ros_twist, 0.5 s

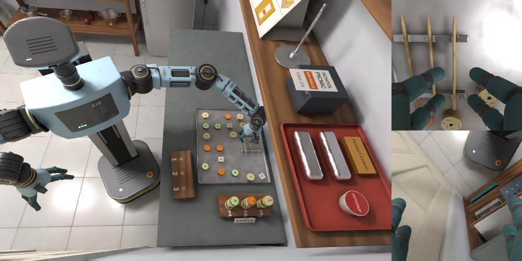R 302 -219 274, 0 0 -100, -39 92 0, 112, tips 19 -66 131, 19 66 131, -19 66 131, -19 -66 131. L 430 640 71, 0 0 -100, -49 -87 0, 27, tips 19 22 131, 19 -22 131, -19 -22 131, -19 21 131. Base. Camera 671 76 1027, -38 31 -87, 52 85 8

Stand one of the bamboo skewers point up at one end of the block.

right_twist: {linear: {x: 0.000, y: 0.000, z: 0.000}, angular: {x: 0.00, y: 0.00, z: 0.00}}
right_gripper: {position: 0.112}
right_thumb: {thumb_x: 0.000, thumb_y: 0.000, thumb_z: 0.000}
right_index: {index_x: 0.000, index_y: 0.000, index_z: 0.000}
right_middle: {middle_x: 0.000, middle_y: 0.000, middle_z: 0.000}
right_ring: {ring_x: 0.000, ring_y: 0.000, ring_z: 0.000}
left_twist: {linear: {x: 0.004, y: -0.001, z: -0.077}, angular: {x: 0.00, y: 0.00, z: 0.00}}
left_gripper: {position: 0.018}
left_thumb: {thumb_x: 0.000, thumb_y: -0.003, thumb_z: 0.002}
left_index: {index_x: 0.000, index_y: -0.001, index_z: 0.001}
left_middle: {middle_x: 0.000, middle_y: -0.001, middle_z: 0.001}
left_ring: {ring_x: 0.000, ring_y: 0.000, ring_z: 0.001}
cmd_vel: {linear: {x: 0.000, y: 0.000}, angular: {z: 0.000}}
